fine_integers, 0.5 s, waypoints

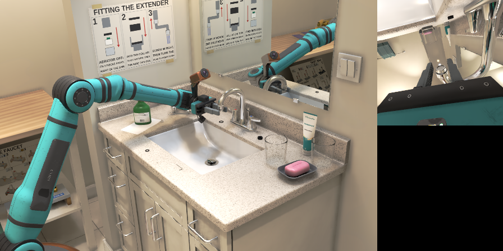R 725 560 105, 82 -57 0, 57 82 0, 36. Base. Camera 927 -971 733, -20 89 -41, 98 19 -6
72535,55998,10541,4757,15188,-4729,3573,0,0,0

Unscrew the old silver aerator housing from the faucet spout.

72758,55989,10581,996,15676,-1016,3573,-1,-3,0
